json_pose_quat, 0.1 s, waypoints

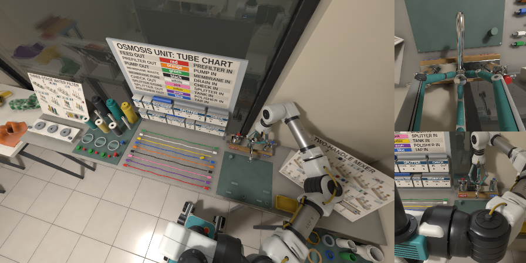R 649 -143 96, 3 0 -100, 49 87 1, 28, tips 0 -20 199, 19 10 199, -17 10 200. Base. Camera 99 17 974, 47 19 -86, 36 -93 0
{"arm": {"position": [0.649, -0.143, 0.096], "rotation": [0.014, 0.252, 0.968, 0.004], "gripper": 0.028, "thumb": [0.000, -0.020, 0.199], "index": [0.019, 0.010, 0.199], "middle": [-0.017, 0.010, 0.200]}, "base": [0.000, 0.000, 0.000]}

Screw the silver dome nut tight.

{"arm": {"rotation": [0.011, 0.326, 0.945, 0.005], "gripper": 0.014, "thumb": [0.000, -0.009, 0.196], "index": [0.003, 0.004, 0.194], "middle": [-0.005, -0.001, 0.195]}, "base": [-0.001, 0.000, 0.000]}
